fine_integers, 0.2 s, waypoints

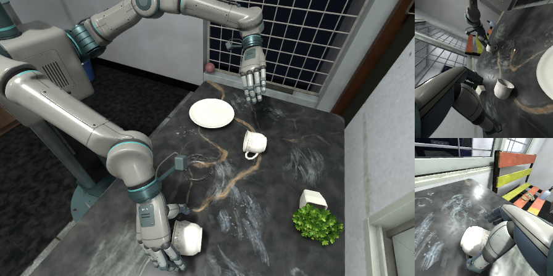R 759 -94 70, 32 29 -90, 53 -84 -9, 93, tips 15 -10 122, 21 103 119, 4 105 123, -13 105 119, -28 101 98. L 696 367 169, 45 -3 -89, -23 96 -14, 93, tips 15 10 122, 21 -103 119, 4 -105 123, -13 -106 119, -28 -102 98. Camera 875 -177 546, -37 56 -74, 83 56 1
75920,-9437,6960,-27754,-7686,-5906,9310,1485,-973,12204,2127,10340,11906,394,10508,12290,-1255,10537,11946,-2837,10150,9843,69599,36671,16940,-3584,26549,-1208,9310,1498,968,12203,2127,-10341,11905,401,-10494,12290,-1256,-10561,11937,-2828,-10154,9840

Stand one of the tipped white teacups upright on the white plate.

76497,-9002,4861,-27753,-7678,-5943,9310,1481,-970,12204,2128,10337,11907,393,10506,12291,-1256,10535,11947,-2838,10148,9844,69616,36645,16925,-3580,26550,-1210,9310,1498,968,12203,2126,-10341,11905,401,-10493,12290,-1256,-10561,11937,-2828,-10154,9840
